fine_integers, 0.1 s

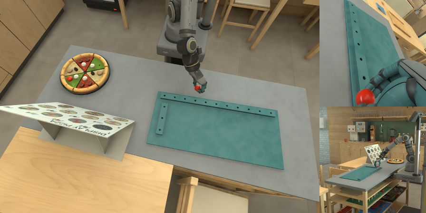R 433 173 72, 1 0 -100, 65 76 1, 19, tips 13 23 105, 18 56 105, 4 54 105. Base. Camera 881 102 763, -40 -11 -91, -24 97 -1
43291,17325,7249,10788,29447,86,1941,1296,2295,10454,1754,5558,10516,377,5434,10510,0,0,0

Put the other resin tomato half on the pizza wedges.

42679,9909,7223,10803,29475,12,438,1381,3691,10068,1701,4624,10254,410,4928,10331,0,2,0
